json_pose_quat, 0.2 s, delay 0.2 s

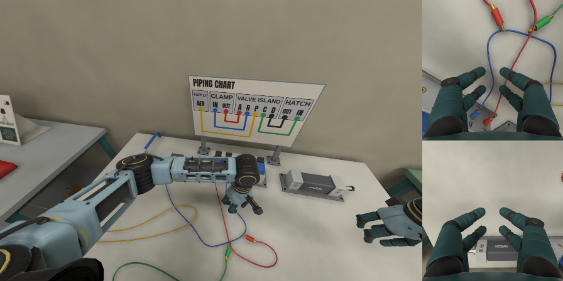R 332 -421 158, 0 0 -100, 0 100 0, 22, tips 19 -19 131, 19 19 131, -19 19 131, -19 -19 131. L 377 -37 82, -1 1 -100, -67 75 1, 23, tips 18 19 131, 19 -20 131, -19 -20 131, -19 20 131. Base. Head 11 43. Camera 134 14 630, 72 14 -68, 19 -98 0
{"right": {"position": [0.332, -0.421, 0.158], "rotation": [0.001, 0.000, -1.000, 0.000], "gripper": 0.022, "thumb": [0.019, -0.019, 0.131], "index": [0.019, 0.019, 0.131], "middle": [-0.019, 0.019, 0.131], "ring": [-0.019, -0.019, 0.131]}, "left": {"position": [0.377, -0.037, 0.082], "rotation": [0.001, 0.356, -0.934, -0.004], "gripper": 0.023, "thumb": [0.018, 0.019, 0.131], "index": [0.019, -0.020, 0.131], "middle": [-0.019, -0.020, 0.131], "ring": [-0.019, 0.020, 0.131]}, "base": [0.000, 0.000, 0.000], "head": [0.191, 0.751]}

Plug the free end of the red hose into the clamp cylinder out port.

{"right": {"gripper": 0.023, "thumb": [0.019, -0.020, 0.131]}, "left": {"position": [0.303, -0.104, 0.064], "rotation": [0.002, 0.561, -0.828, -0.001], "ring": [-0.019, 0.019, 0.131]}}
